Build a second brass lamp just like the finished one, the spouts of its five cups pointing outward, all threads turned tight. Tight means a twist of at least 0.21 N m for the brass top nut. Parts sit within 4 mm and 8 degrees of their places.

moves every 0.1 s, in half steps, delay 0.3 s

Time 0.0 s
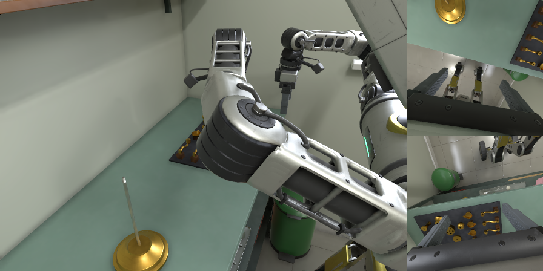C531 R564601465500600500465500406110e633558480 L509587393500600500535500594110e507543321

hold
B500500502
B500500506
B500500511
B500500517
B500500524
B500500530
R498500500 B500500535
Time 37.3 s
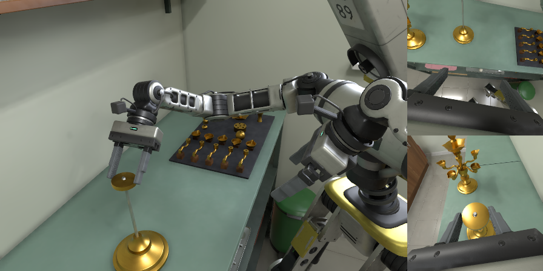C531 R449600369477566428403494525054e505597456 L534586353450582528550500587110e582553269

R502520502503498492500
R500544500503498492500
R500570500505500495500
R500590500502500496500
R500600500
R500602502
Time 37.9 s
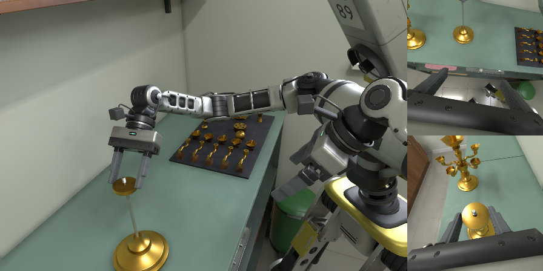C531 R449607369481568429403498524054e505600456 L534586353450582528550500587110e582553269

R502600502
R502592500
R500580500
R500550500
R500524502
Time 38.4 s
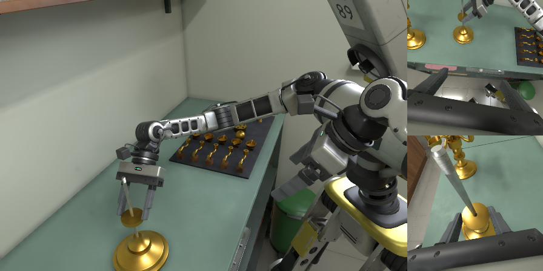C531 R449634369482569430403499524054e511611457 L534586353450582528550500587110e582553269

R502508500
hold
hold
hold
R500500500500500500510
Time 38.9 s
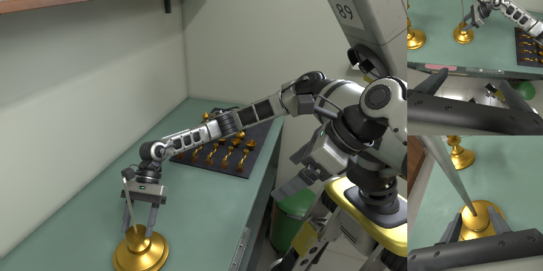C531 R449644369482569430403499524054e512614457 L534586353450582528550500587110e582553269

R500500500500500500509
hold
hold
R502498504
R503494510
R507490523
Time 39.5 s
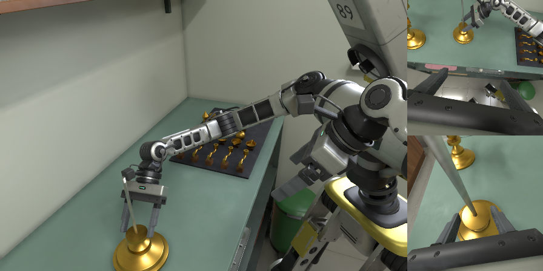C531 R449644369482569430403499524063e512614457 L534586353450582528550500587110e582553269

R515488540504500498500
R527488562508498497500
R541492581510494497500
R551498595515492496500
R560502604519492494500
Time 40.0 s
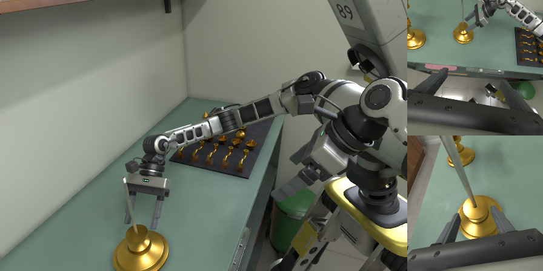C531 R453641378482571432403499524063e514612465 L534586353450582528550500587110e582553269

R564504608523492495500
R565506610523490495500
R567506611523490495500
R565506612523490497500
R565506612523490497500
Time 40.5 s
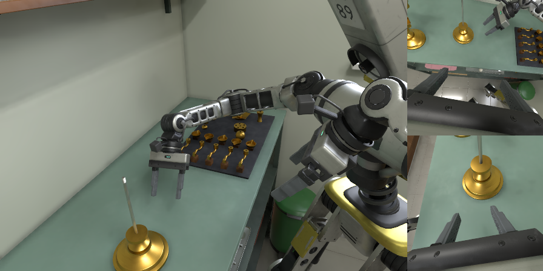C531 R467641403489581443402499518063e522606483 L534586353450582528550500587110e582553269

R565506612523490497500
R565504610519490496500
R565504610513490495500
R564502608504490498500
R564500604496490500500
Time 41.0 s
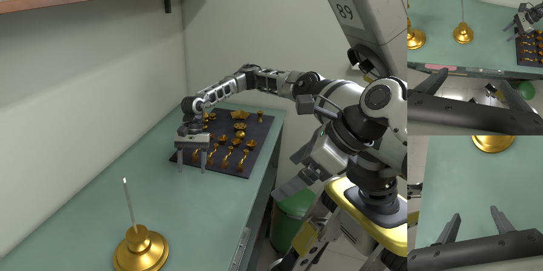C531 R486643436496592461400499508063e542582505 L534586353450582528550500587110e582553269

R564498604488490499500
R562496604482490500500
R562496602478490499500
R565498600478488497500
R565498600478488497500
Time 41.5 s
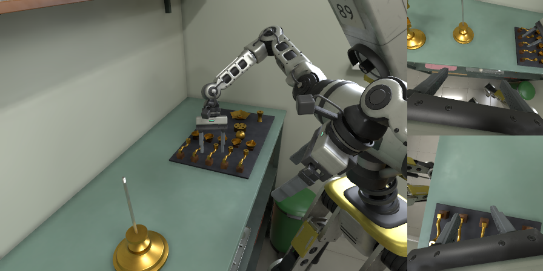C531 R502643462500591457400500500063e557556507 L534586353450582528550500587110e582553269

R565498600478490497500
R565498600478490497500
R565498600480490498500
R558506589482490498500
R546518572484490498500
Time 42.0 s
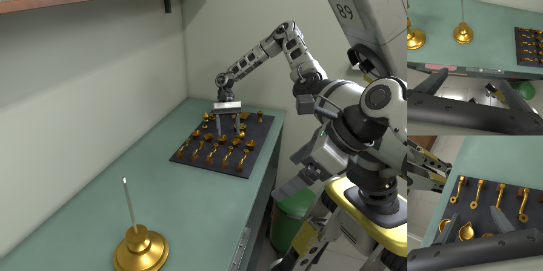C531 R521642492506578438400500491063e572554508 L534586353450582528550500587110e582553269

R532528550488492497500
R519534528
R509532513
R504522504500500500500
R500512500
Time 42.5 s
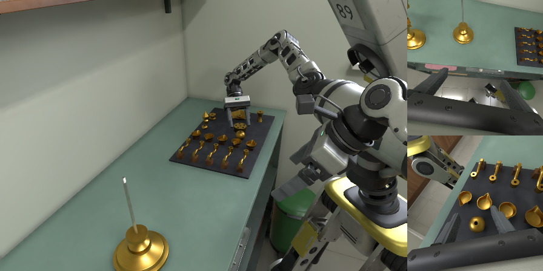C531 R532647509511570429401500484063e567563510 L534586353450582528550500587110e582553269

hold
R500502500
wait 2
R500504502500500500493
R500510502
R502522502
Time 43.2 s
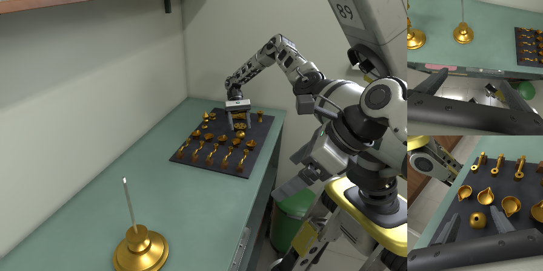C531 R533650510511570429401500484063e566564511 L534586353450582528550500587110e582553269

R502530502
R500530502
R500528502
R500520500
R500512500
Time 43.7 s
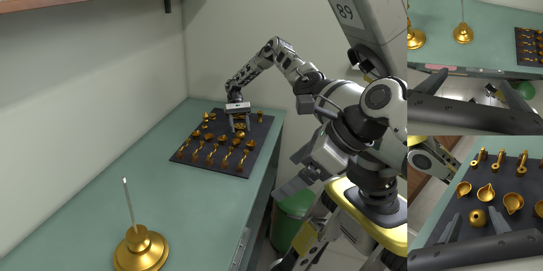C531 R533655510511569429401500484056e562568511 L534586353450582528550500587110e582553269

hold
hold
hold
R500500500500500498460
R500500500500500498460
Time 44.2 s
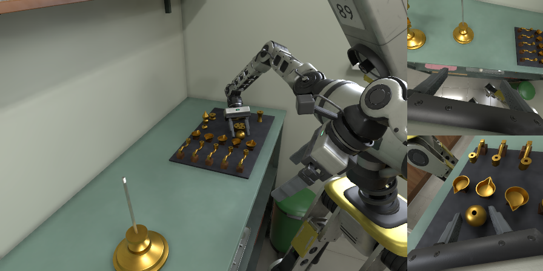C531 R533659510511569429401500484056e560570511 L534586353450582528550500587110e582553269

R500500500500500500460
R500500500500500500490
R500496500500500500490
R500488500500500500490
R498474496
R493458487
R483444472
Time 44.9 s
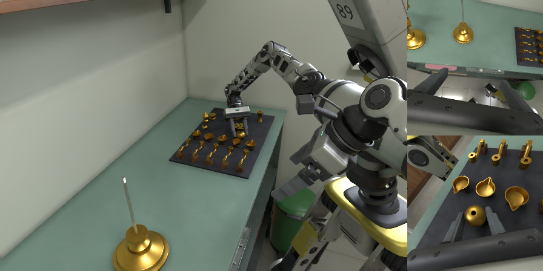C531 R533659510512569429401501484043e560570510 L534586353450582528550500587110e582553269

R471438452
R460442431498502502500
R450448412e525478497
R443450403498502502500
R439450400498502502500
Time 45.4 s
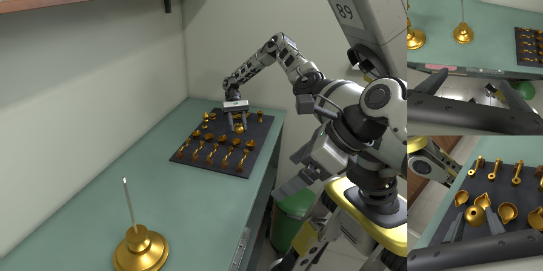C531 R528646502511570429401500485043e569560510 L534586353450582528550500587110e582553269

R441452400498502502500
R442452398498502502500
R442452398498504502500
R441454400
R441454400498502502500
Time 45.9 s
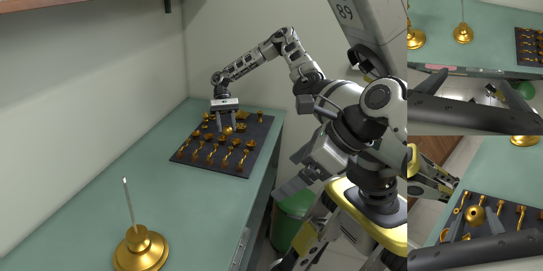C531 R513633476509570429401499486043e569558509 L534586353450582528549500587110e582553269

R440452398496502502500
R440452398
R441452400498504502500
R441452400
R441452400498504502500
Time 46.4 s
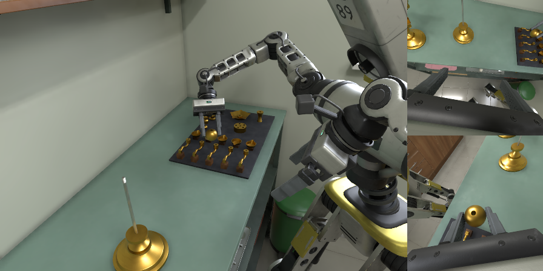C531 R499622452507569428401498488043e561562509 L534586353450582528549500587110e582553269

R441452400
R439452400498502502500e402572444
R442452398498502504500
R442452398498504504500
R441454400
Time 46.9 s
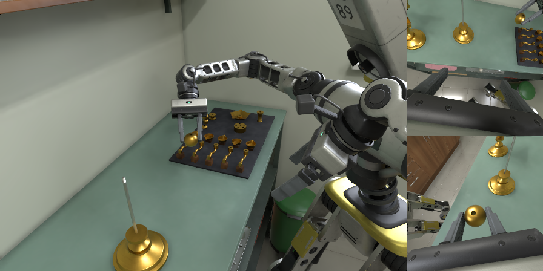C531 R481608422505568427401496490043e534584500 L534586353450582528549500587110e582553269

R441454400
R441454400498502502500
R443454401498504502500
R447464407
R450476415
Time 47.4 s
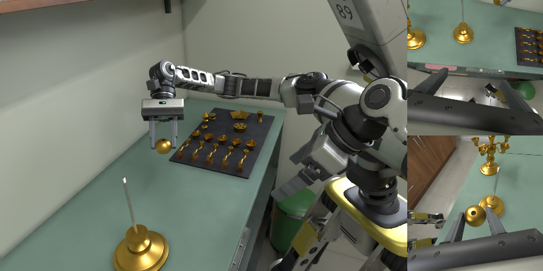C531 R466597397503568427400495492043e515589481 L534586353450582528549500587110e582553269

R458490431498502502500
R470500450
R479506469
R488506484
R495502493500500502500
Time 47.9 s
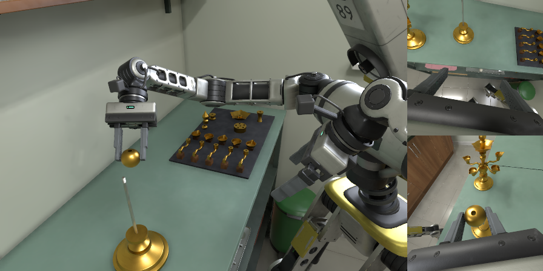C531 R452589372501567426400494494043e501583453 L534586353450582528549500587110e582553269

hold
hold
hold
R500504504500500498500
R502510504
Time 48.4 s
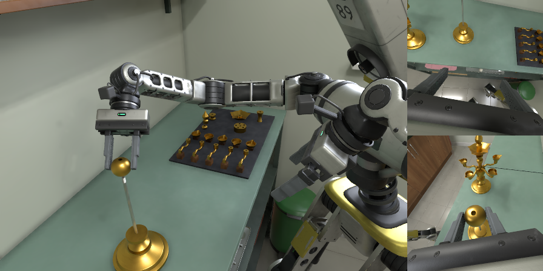C531 R450590368500567426400493494043e501583451 L534586353450582528550500587110e582553269

R502516504
R502518502
R502520502
R502520500
R502520500502500498500
R504518502502500496500
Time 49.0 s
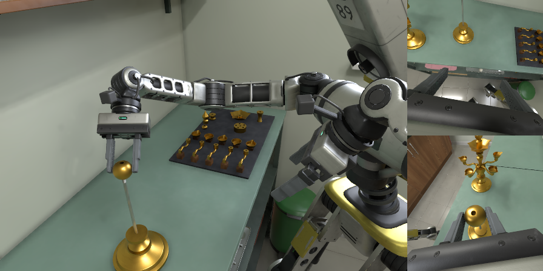C531 R450594369500567426400494494043e501585452 L534586353450582528550500587110e582553269

hold
R504504502
hold
hold
R504506502502498496500
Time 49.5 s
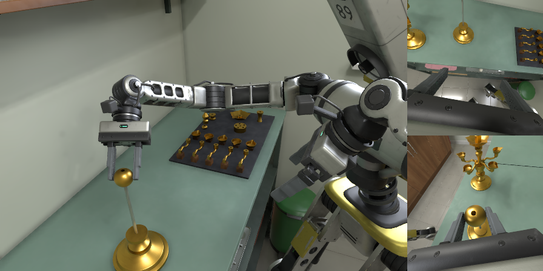C531 R450598369500568426400495495043e502587452 L534586353450582528550500587110e582553269

R502516502505498493500
R502538500505498493500
R502562500503500494500
R502584502502500496500
R502594502
R502598500
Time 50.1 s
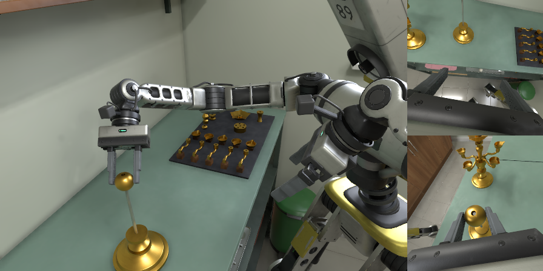C531 R450604369504569428400499494043e502589451 L534586353450582528550500587110e582553269

R500596502
R500588502
R502572500
R502546500
R500522500
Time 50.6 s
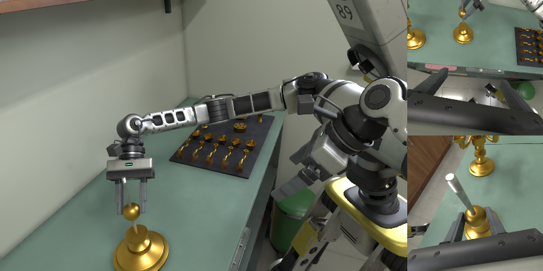C531 R450630369505570429400500494043e505601451 L534586353450582528550500587110e582553269

hold
R500500500
hold
hold
R500500500500500500529
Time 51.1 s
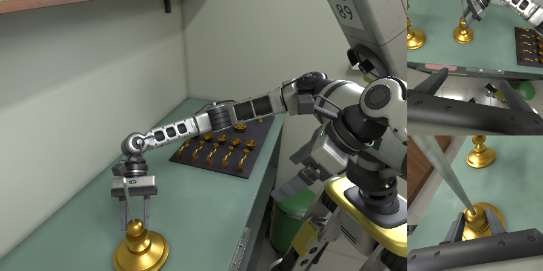C531 R450639369505570429400500494043e505603450 L534586353450582528550500587110e582553269

hold
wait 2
R502500504
R501496510
R501492524
R505488539
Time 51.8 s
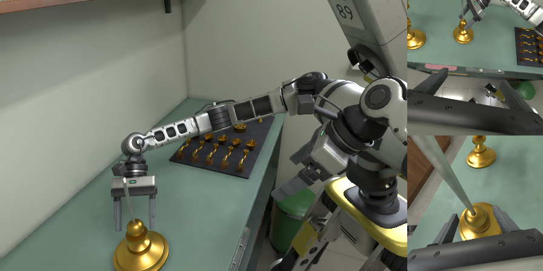C531 R450639369505570429400500494072e505603450 L534586353450582528550500587110e582553269

R515488558500502500500
R529490576500504500500
R542494590500506498500
R551500599498506498500
R554504603498506500500
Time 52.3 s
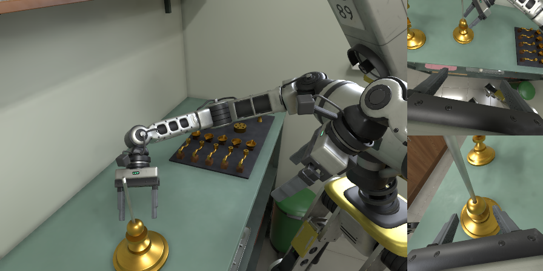C531 R452636379503570429400500495072e509603464 L534586353450582528550500587110e582553269

R558506606500506500500
R558504606500506500500
R558504604500506500500
R558504604500506498500
R558506606500506498500
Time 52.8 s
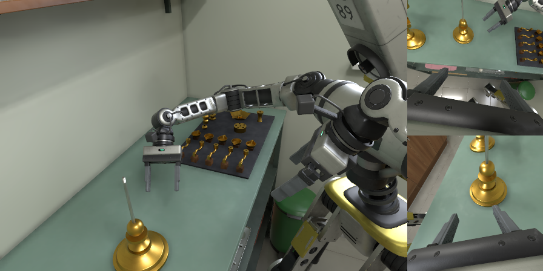C531 R465636404499570428400500501072e523601486 L534586353450582528550500587110e582553269

R558506606500506500500
R556504603500506500500
R556504603500508500500e560396517
R556504605498508500500
R558504606498506500500
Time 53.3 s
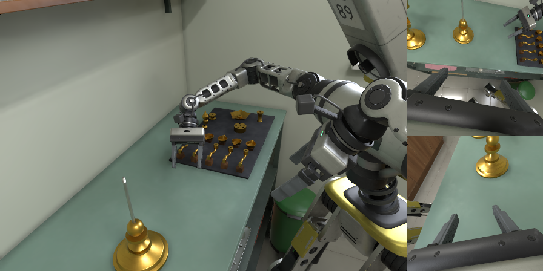C531 R482638435494570429400500508072e547573507 L534586353450582528550500587110e582553269

R558506606500506498500
R556506605500506500500
R556506605500506500500
R558506604500506500500
R558506604500506500500
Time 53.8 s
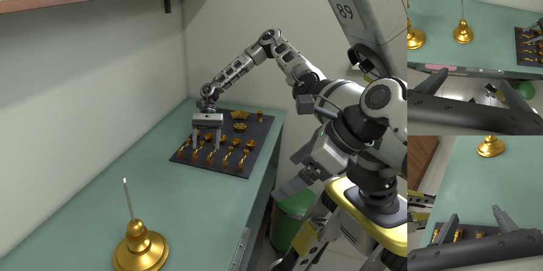C531 R496639461490570429401500515072e559558508 L534586353450582528550500587110e582553269

R558504604500506498500
R558504606500508498500
R558506606500508500500
R556506603500506500500
R557508601500506500500
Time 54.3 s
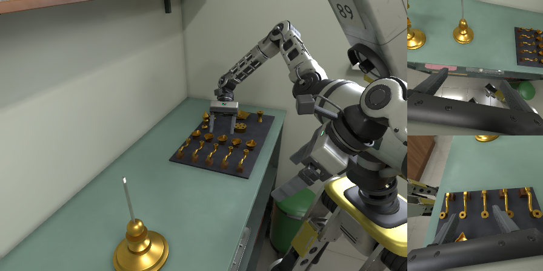C531 R513640492484569430402500522072e570553508 L534586353450582528550500587110e582553269

R555508601502506500500
R550514590502506500500
R540526573500506498500
R526534549
R513538528
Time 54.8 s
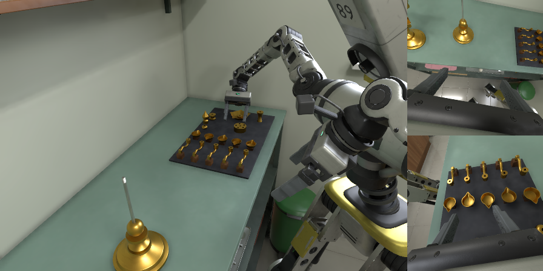C531 R529642520479569431404499529072e570560510 L534586353450582528550500587110e582553269

R505532511
R502522504
R502512502
hold
hold
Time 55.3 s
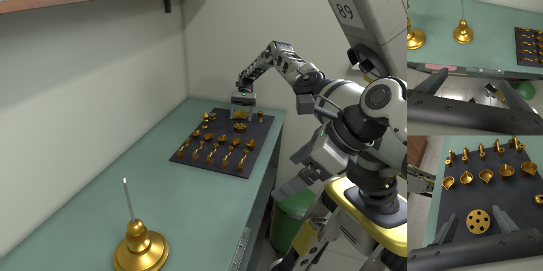C531 R534650529478569431405500530072e564571511 L534586353450582528550500587110e582553269

hold
R500504500
R502512502
R502522502
R500528502e466524494
R500524502e449524490
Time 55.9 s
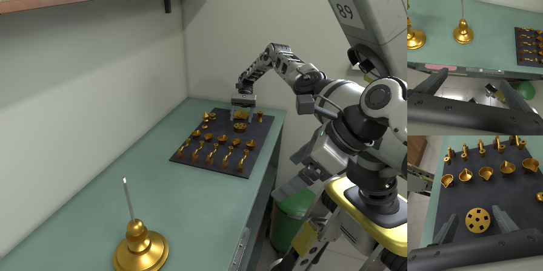C531 R534651530478570431405501531072e563572511 L534586353450582528550500587110e582553269

R502522502e449526488
R502520500e463526490
R500518500
R500512500
hold
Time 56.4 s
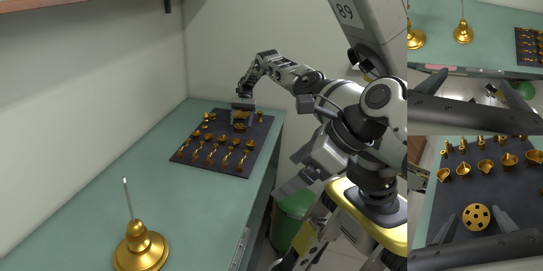C531 R535658530479570431405501530072e553579509 L534586353450582528550500587110e582553269

hold
hold
R500500500500502500460
R500500500500502500460
R500500500500500500460
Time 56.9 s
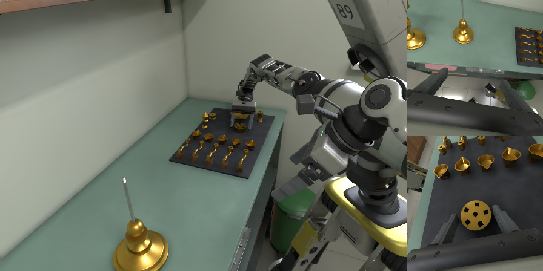C531 R535660530478570431405500530072e551581508 L534586353450582528550500587110e582553269

R500500500500500500490
R500498500500500500490
R500490500500500500490
R498480498
R491464493
R480454482
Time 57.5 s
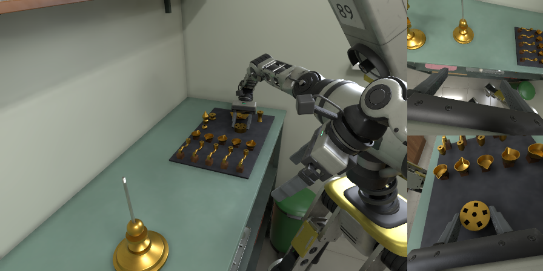C531 R535660530478570432405501531057e552580509 L534586353450582528550500587110e582553269

R462454465500498502500
R442462447500496502500
R422474430498496502500
R411482421498496502500
R407486419498496504500
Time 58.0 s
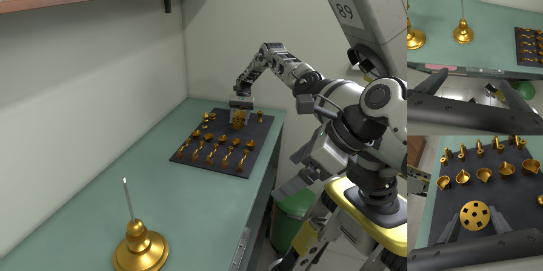C531 R530652526478570432405500531057e559568510 L534586353450582528550500587110e582553269

R411486417498496504500
R417482416498496502500
R426474411500496502500
R437464406500496502500
R447456401498496502500
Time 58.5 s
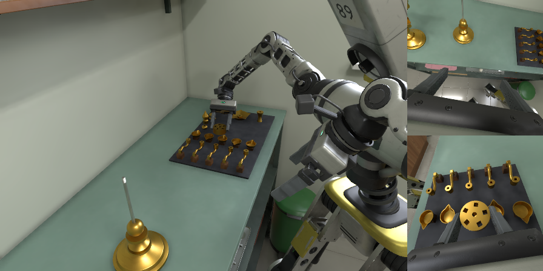C531 R507647505481569430404499526057e560562509 L534586353450582528549500587110e582553269

R456450398498496502500
R462446395498496502500
R464444395498496502500
R462446395498496502500
R462448395498496502500e474506495
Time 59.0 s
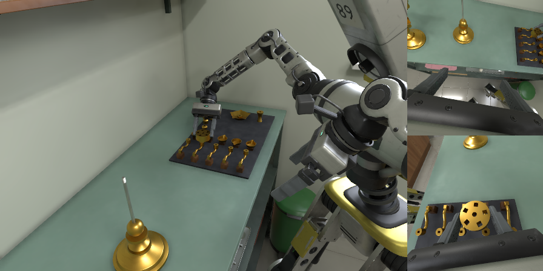C531 R491638479483569430403499522057e559559508 L534586353450582528549500587110e582553269

R462446395498496502500e468514494
R462446395498496502500
R464446397498496502500
R467450407498494502500
R470454416e449628488
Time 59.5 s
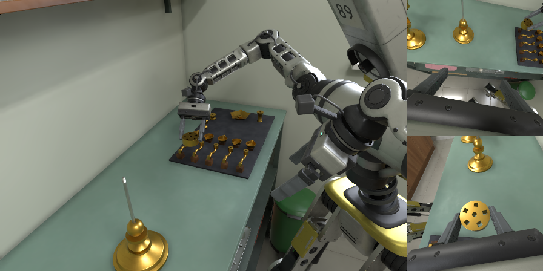C531 R480623448485569429402498518057e551562507 L534586353450582528549500587110e582553269

R465454417e434648462
R461448407498498504500e415624434
R460448399498496504500e405578416
R462446393498496502500
R462444393498496502500
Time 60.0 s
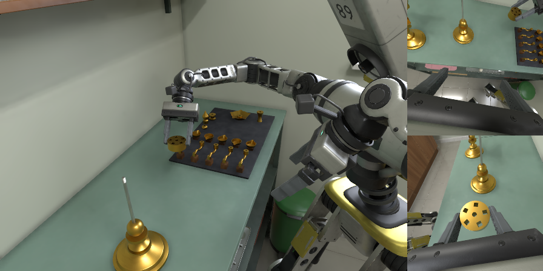C531 R471611423487568428401497514057e534593499 L534586353450582528550500587110e582553269

R462444395498496502500
R462446395498496502500
R464448397498496504500
R465456403
R466470413498498502500
